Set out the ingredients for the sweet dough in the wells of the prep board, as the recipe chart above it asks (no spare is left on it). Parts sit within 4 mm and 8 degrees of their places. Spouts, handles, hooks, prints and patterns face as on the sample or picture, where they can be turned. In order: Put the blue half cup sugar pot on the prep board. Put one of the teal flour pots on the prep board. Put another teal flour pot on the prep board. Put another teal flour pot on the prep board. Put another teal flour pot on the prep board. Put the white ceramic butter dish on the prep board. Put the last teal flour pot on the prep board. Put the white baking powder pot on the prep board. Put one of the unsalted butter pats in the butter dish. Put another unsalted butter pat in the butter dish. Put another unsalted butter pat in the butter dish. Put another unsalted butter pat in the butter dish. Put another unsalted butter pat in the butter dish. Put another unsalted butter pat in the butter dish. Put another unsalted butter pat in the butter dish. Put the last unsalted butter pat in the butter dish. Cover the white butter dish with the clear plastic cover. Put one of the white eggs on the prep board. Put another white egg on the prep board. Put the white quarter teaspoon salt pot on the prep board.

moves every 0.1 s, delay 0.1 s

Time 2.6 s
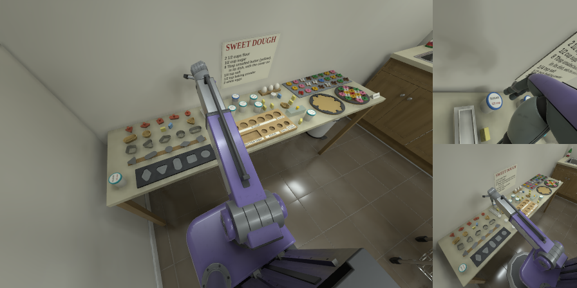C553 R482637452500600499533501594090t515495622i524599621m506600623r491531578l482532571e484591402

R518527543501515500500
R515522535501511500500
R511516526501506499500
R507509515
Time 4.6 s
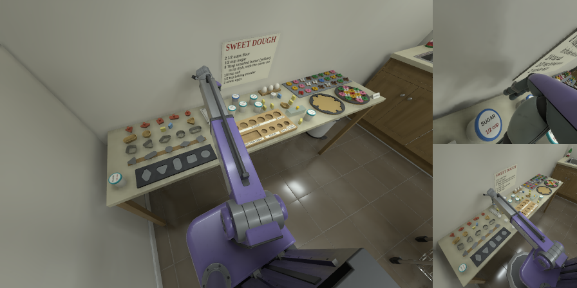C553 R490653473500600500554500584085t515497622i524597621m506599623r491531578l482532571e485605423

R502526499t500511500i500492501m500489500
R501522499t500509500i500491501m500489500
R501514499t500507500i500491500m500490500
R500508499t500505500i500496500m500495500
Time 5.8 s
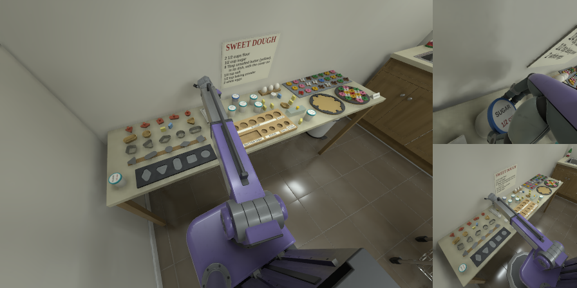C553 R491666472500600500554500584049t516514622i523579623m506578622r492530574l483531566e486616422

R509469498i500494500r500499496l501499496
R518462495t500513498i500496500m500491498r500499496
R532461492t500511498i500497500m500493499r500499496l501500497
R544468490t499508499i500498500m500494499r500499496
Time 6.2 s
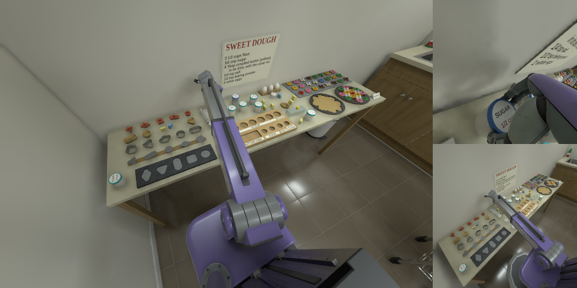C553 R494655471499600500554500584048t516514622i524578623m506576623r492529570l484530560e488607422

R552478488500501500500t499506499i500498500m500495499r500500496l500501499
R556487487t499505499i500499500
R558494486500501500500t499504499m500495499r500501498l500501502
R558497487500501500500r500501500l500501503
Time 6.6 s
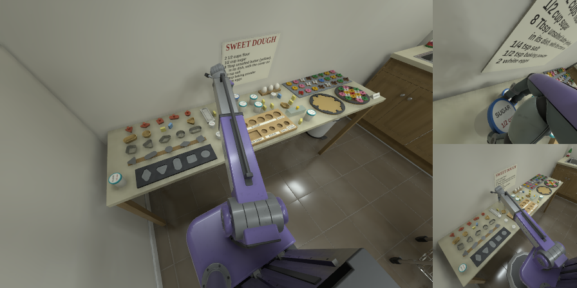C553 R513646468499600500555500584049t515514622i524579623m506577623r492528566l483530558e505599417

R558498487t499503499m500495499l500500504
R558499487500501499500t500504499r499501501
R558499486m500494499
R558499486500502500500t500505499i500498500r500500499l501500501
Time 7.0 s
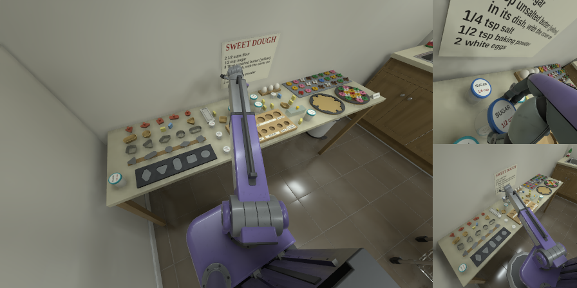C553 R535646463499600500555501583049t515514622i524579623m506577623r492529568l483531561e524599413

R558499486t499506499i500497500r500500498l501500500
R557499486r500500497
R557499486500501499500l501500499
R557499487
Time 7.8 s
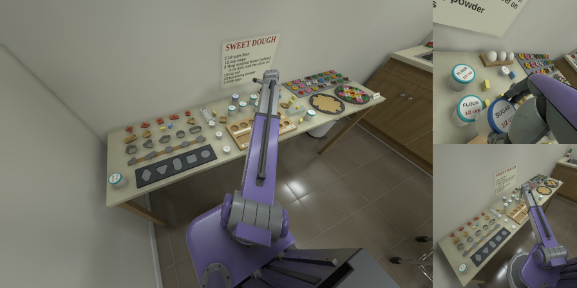C553 R581646453499600500558501582049t515514622i524579623m507577623r492530567l483530559e562599404

R550511488500501499500
R541518490t500506499i500497500m499493499
R526522493t500507499
R513519496r500500498l501500500
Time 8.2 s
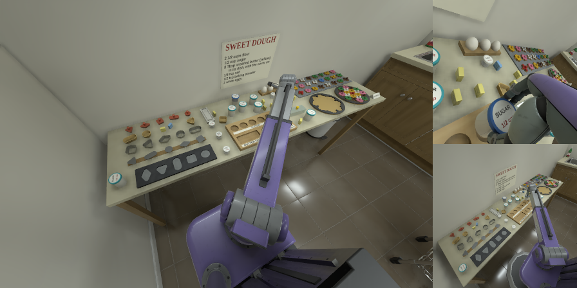C553 R601651449499600500558501581049t515514622i524579623m506577623r492530567l483531560e578603401

R503512498r500500497
Rt500506499m500494498
Rt500505500i500498500r499500499
Rl501500502
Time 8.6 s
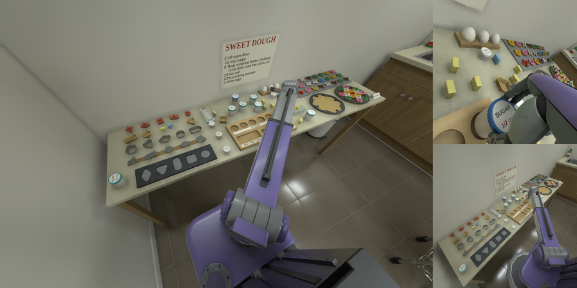C553 R604656448499600500558500581049t515514622i524579623m506577623r492530566l483531559e581608400

Rt500505499r499500500
Ri500499500m501495499
hold
R499498500
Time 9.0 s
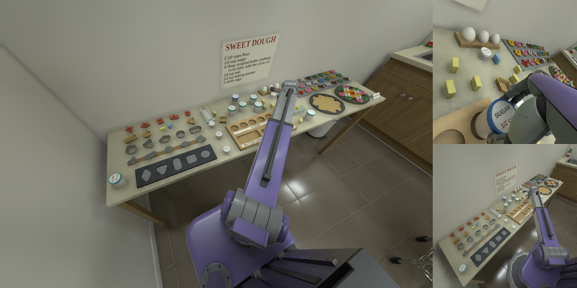C553 R604656448500600500559500581049t515513622i524578623m506577623r492530567l483531560e581608400

hold
hold
R499499499
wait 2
R499501500
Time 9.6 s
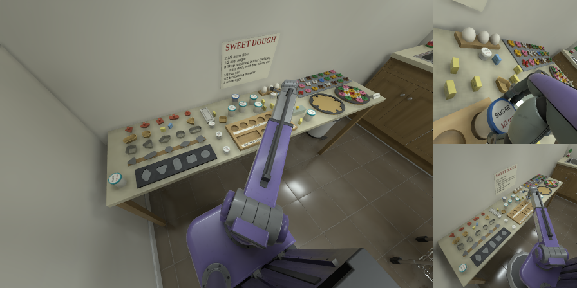C553 R604656448500600500559500581049t516513622i524579623m507577623r492530567l483531560e581608400

R499505500
R499509500
R499512499
R499512499
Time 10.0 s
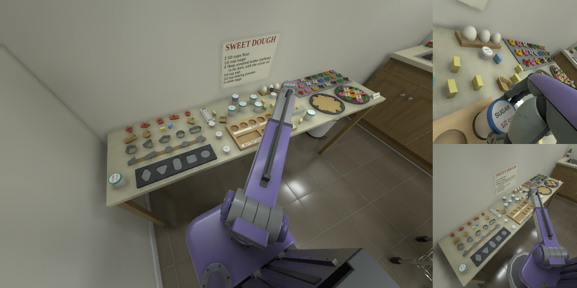C553 R604658448500600500559500581049t516513622i524579623m507577623r492530567l483531560e581609401

R499509499
R500504499
hold
hold
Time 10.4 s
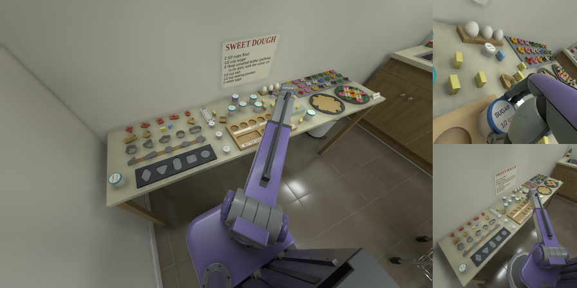C553 R604662448500600500559500581049t516513622i524579623m507577623r492530567l483531560e581613400

R500500499500501500500t500503500m500497500r500500499l500500501
Rt499500500i500499500m499500500r501500500l501500500
R499500500500501500500t500499500i500501500m500501500r499500500l501500500
Rr499500500l501500500
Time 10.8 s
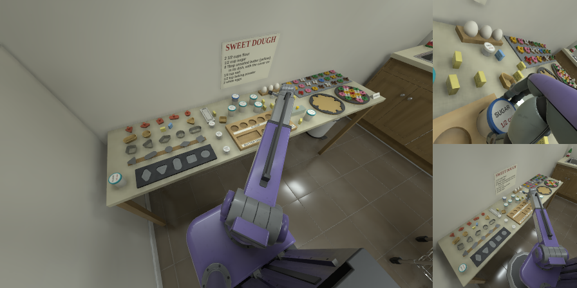C553 R604662448500600500559500581051t516513622i524579623m506578623r492530567l483531560e581613400

Rt500499500i500502500m501501500
R499499500t500499500i500502500m500501500
R493497502500498500500t500495500i500505500m500505500l500500501
R485495506500494500500t500493500i500508500m500510500r500500504l500500502
R473492512500490500500t499491499i500510499m500512499r500501507l501500505
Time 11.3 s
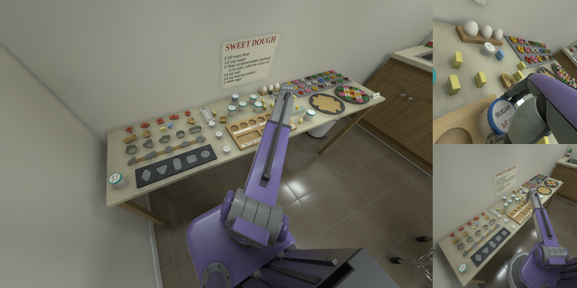C553 R603662448500600500559500581056t516510622i524582623m507580623r492530567l482530560e580613401

R464490516500487500500t499491499i500510498m500513499r500501507l500501508
R456488519500484500500t499492500i499509498m500510500r500501506
R453487520501482500500t500496500l500502505
R455487520501483500500r500501502
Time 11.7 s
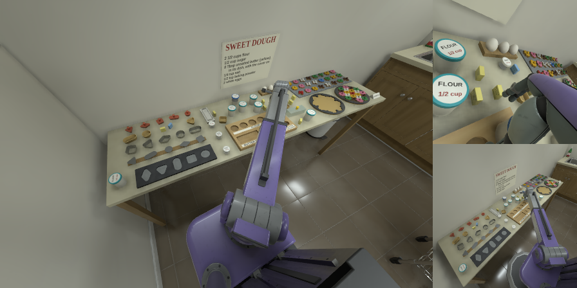C553 R587658455500600499542500591083t515498622i524596621m507597623r492531576l482531568e570609406

R459488518500486500500l500501502
R467491514500491501500
R477493510500496501500
R488496505l500500501
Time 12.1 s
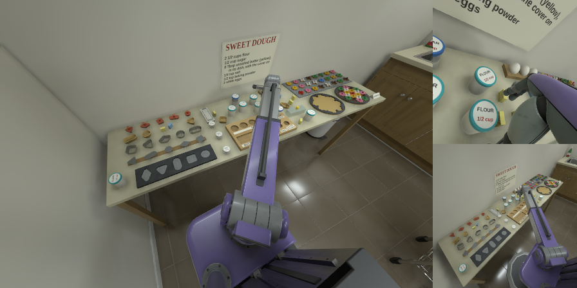C553 R574655461500600499527500596085t515498622i523597621m507598623r492532578l482532570e563606410

R496498501
R500499499
hold
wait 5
R501511499501501500500t500504500i500497501m500497500
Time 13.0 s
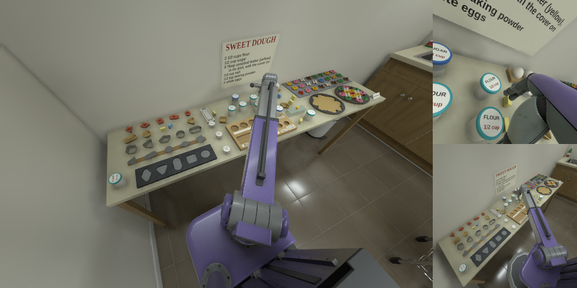C553 R571654463500600500526500597085t515498622i523597621m507598623r492532578l482532570e561606411

R502522499501503499500t500507500i500494501m500493500
R501527499t500510500i500491502m500490500
R500523500500502500500t500511500i500490501m500489500
R500516500t500510500i500491501m500489500
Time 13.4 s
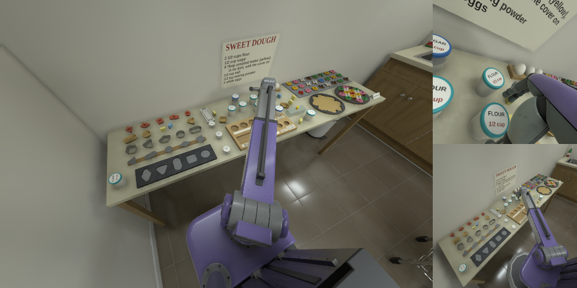C553 R571661463500600500528499596072t515504622i523591622m507592623r492532578l482532570e560612411

R500509499t500507500m500494500
R500504499t500505500i500496500m500495500
Rt500492500m500496500
Rt500497500i500501500m500498500
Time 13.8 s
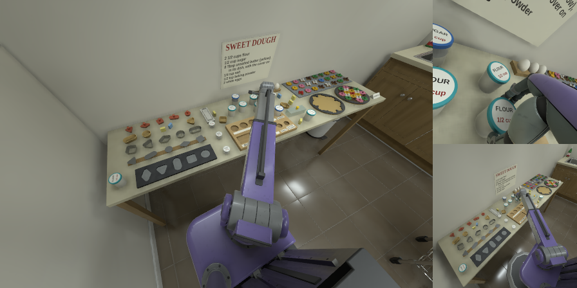C553 R571666463500600500529500596054t515514622i523583623m507582623r492532578l482532570e560616411

Rt500504499i500499500m500496499r500499497l501500498
Rt501516498i500493500m499492498r500499496l502499496
R500497499t501515498i500492500m499491498r500499496
R500491499t500513498i500492499m500490498r500499496l502499496
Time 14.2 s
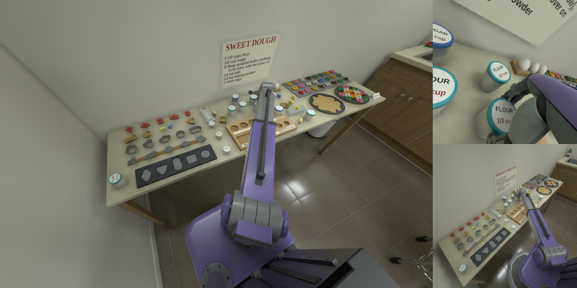C553 R571666463500600500529500596051t516513622i523581623m506579623r492531576l482532568e560616411

R499482497t500514498m500490498r500499496l501499496
R496470490500498500500r500499496l501499496
R492463481500496500500i499495500r500499496l501500496
R487466467500494500500t500513498i499496500r500499496l501500497
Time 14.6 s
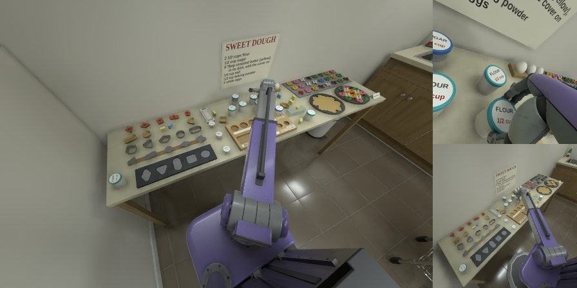C553 R571660462500600500528500596048t516514622i524578623m506577622r492530572l483530563e560611409

R483475456500492500500t500511498m500492499r500499496l501500497
R480487449500491500500t500510498i500497500m500493499r500499496l500500498
R480495447500491500500t500509499r500499496
R481505449499492500500t499508499i500498500m500494499r500500496l500501499
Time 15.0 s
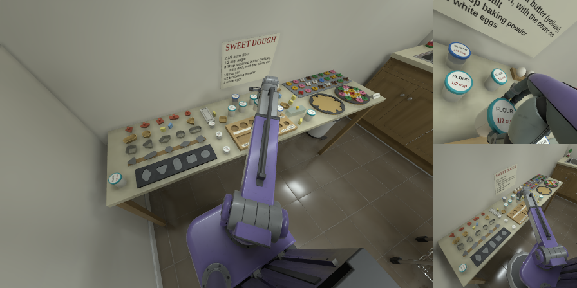C553 R565650447500600501519499598048t516514622i523578623m506577623r492529567l484530559e557602394

R483511455499494500500t499507499l500501499
R488515468499496500500t499506499
R493515482t500506499m500494499r499501498l501500501
R498510493i500498500
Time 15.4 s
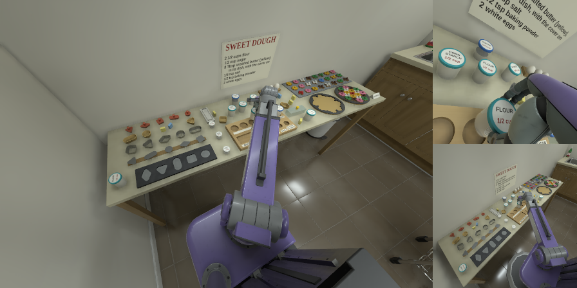C553 R558653429501600501510499599049t515514622i524579623m506578623r492529565l483531557e552606377

R499504498r499501499l501500502
hold
hold
hold
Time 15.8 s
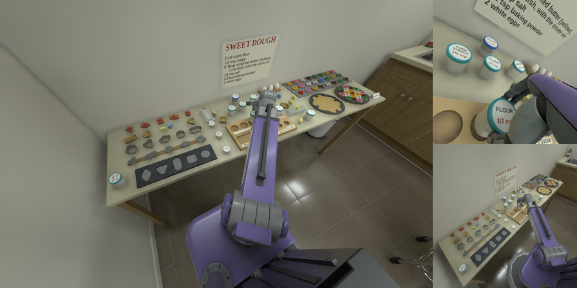C553 R557656428501600500510500600049t515514622i524579623m506578623r492529565l483531558e552608375

R501503498500498500500
R501507497500497500500
R500512498500497500500
R500513499
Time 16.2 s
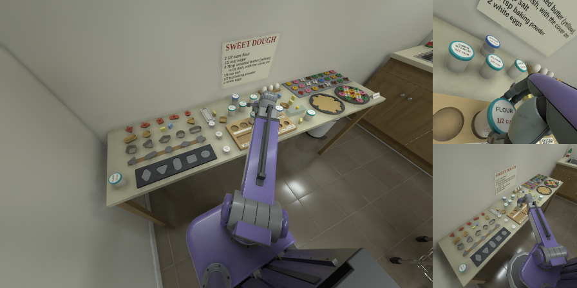C553 R558659427500600500507500600049t515514622i524579623m506578623r492529565l483531558e553610375

R500512500
R500509499
R500505500
R500501500
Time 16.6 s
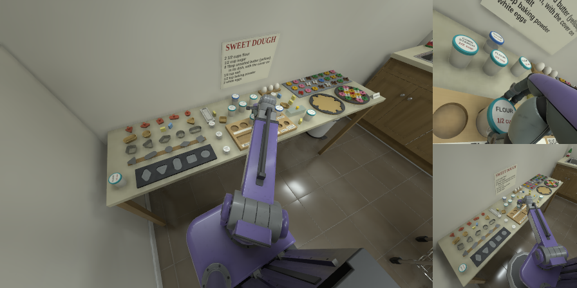C553 R558662427500600500506500600049t515514622i524579623m506578623r492529565l483531558e553613375

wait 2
R500500499500501500500t500503499i499498500m500497499r500500499l500500501
Rt501500500i501500500m500499500r500500499l500500499
R500500500500501500500t500499500i500501500m500501500r499500500l501500500
Rr499500500l501500500
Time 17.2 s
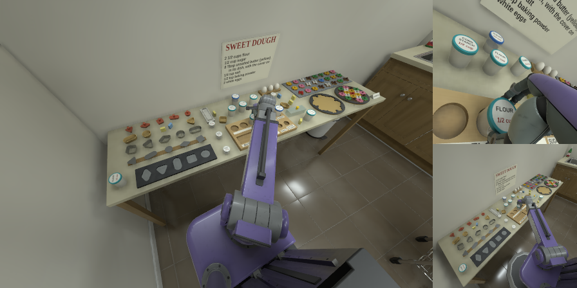C553 R558662427501600500507500600050t516514622i524580623m506578623r492529565l482531557e553613375

Rt500499500i500501500m500501500r500501500
R500499499t500498500i500502500m500501500r501500500
R500493500t500495500i500505500m500505500l500500501
R499485502500499500500t499492500i500508500m500509500r500500503l500500502
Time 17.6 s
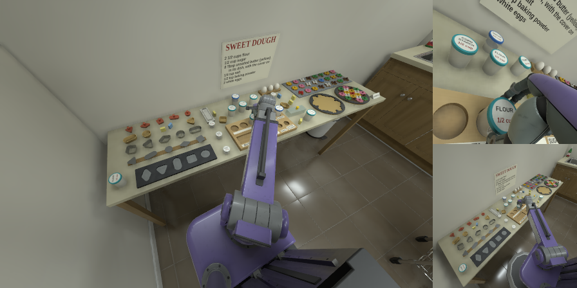C553 R558662427501600500507500600054t516512622i524582623m506580623r492529566l483531557e552613375

R496478511500496500500t499491500i500509500m500512500l500501509
R492476522500493500500t499490500i500510499m500512500r499501510l500500506
R487482536500490500500t500492500i500508499m500509500r499501508l500501509
R483491545500487501500t500496500r499501507
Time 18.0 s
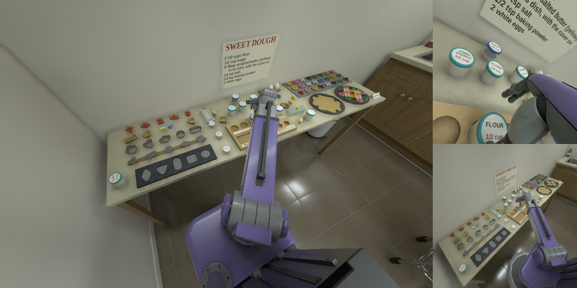C553 R556654433501600500501500600078t515500622i524593622m506594623r492530573l482531564e552607379

R481497549500485501500r500501503l500501505
R481499550501484501500
R482499547501486501500l500501502
R484500541501489501500
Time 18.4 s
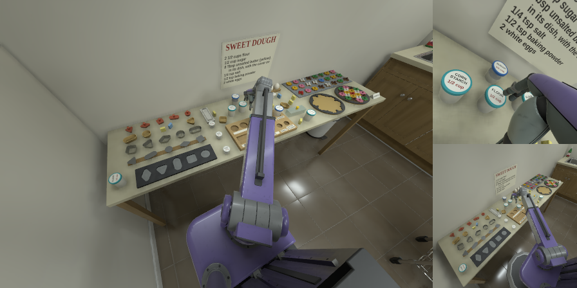C553 R548653452500600500481500598084t515497622i524597621m506597623r492531578l482532569e552605399

R488501530501493500500
R492503521
R495502510
R498500503
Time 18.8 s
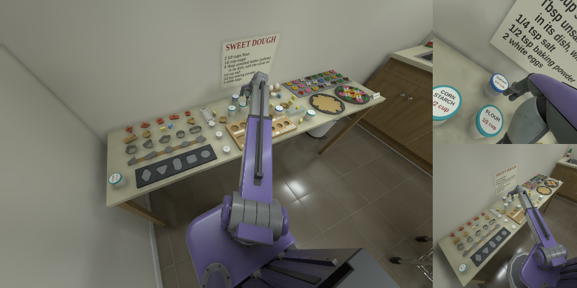C553 R544654464500600500473500596084t515498622i524597621m506597623r492531578l482532570e551605412

hold
hold
R500511499t500503500i499497501m500498500
R500522499500499500500t500506500i499493502m500494500
R500526500t500509500i500490502m500491500
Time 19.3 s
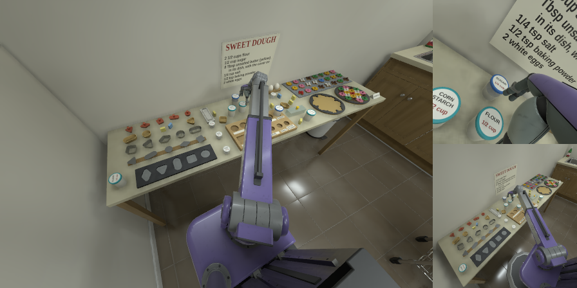C553 R543655464500600500473500596083t515498622i524596621m506597623r492531578l482532570e550607413

R500523500t500511500i500489501m500489500
R500515499t500510500i500489501m500489500
R500510499t500508500i500492500m500490500
Rt500506500i500499500m500495500
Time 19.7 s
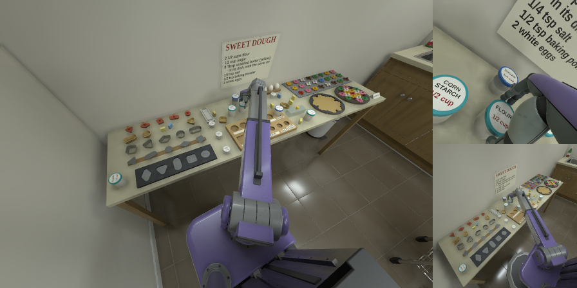C553 R543664464500600500472500596059t515510622i524583623m506584623r492531578l482532570e550615413

Rt500501500i500505499m500499499
Ri500502500m500497499r500500499l501500500
R500499499t501505499i500498500m500493498r500499496l501499497
Rt501510498i499494500m500492498l501499496
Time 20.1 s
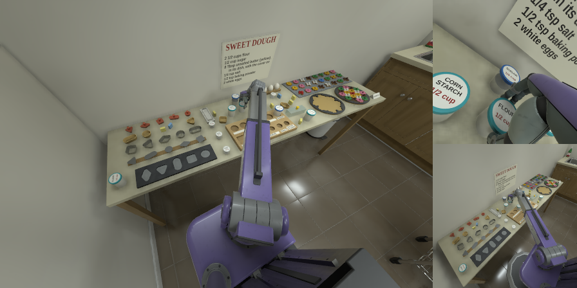C553 R543666464500600500472500596055t515512622i524584623m506580623r492531578l482532570e550616414

R500498499m500494499r500499496l502499496
R500491499t500514498i500492500m500489499r500499496l502500496
R500482499r500499496l501500496
R500469499500499500500t500514498m500488498r500499496l501499496
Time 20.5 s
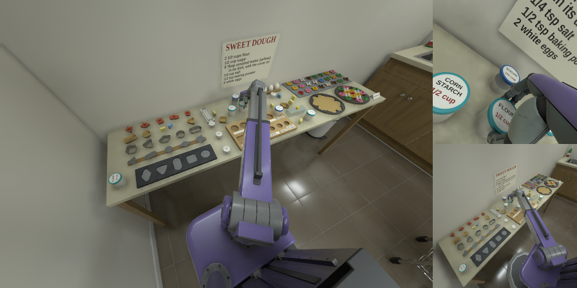C553 R543665464500600500472500596049t516514622i523580623m506578623r492530574l483531565e550615413

R500460497499498500500m499490498r500499496l500499496
R500454488500497500500t500511498i499497499m499492498r500499496l500500496
R499457475500497500500t499507499i500499500m500494499r500499496
R498468460500497500500t499505499i500500499m500495499r500500496
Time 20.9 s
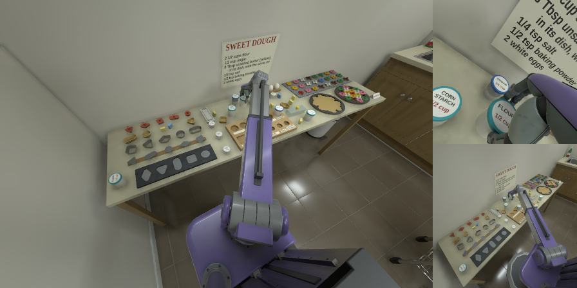C553 R543651462500600500470500595048t516514622i524578623m506576623r492529569l483530560e551603412

R497480450500496500500t499504499r500501498l500500501
R497491444500496500500i500499500l500500503
R498497443499496501500r500501500
R498503443499496501500
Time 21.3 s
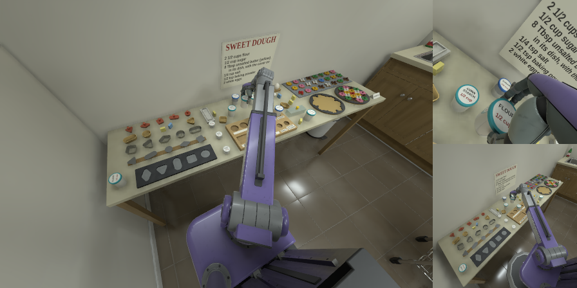C553 R542641442500600501465500594050t515514622i524579623m506578623r492529567l483531559e551596390

R497510446499496500500
R497522458499496500500t499505499i500497500m500493499
R499531471t499507499r499500498
R500531485500498500500r499500497l501500500
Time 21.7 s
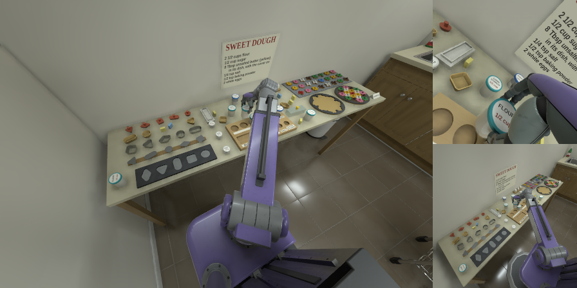C553 R541645425500600500460500592050t515514622i524579623m506578623r492529568l483531560e550599376

R500524493t499506499m500493498
R500512498
R500504499
Rt500505499i499499500m500494499r500500499
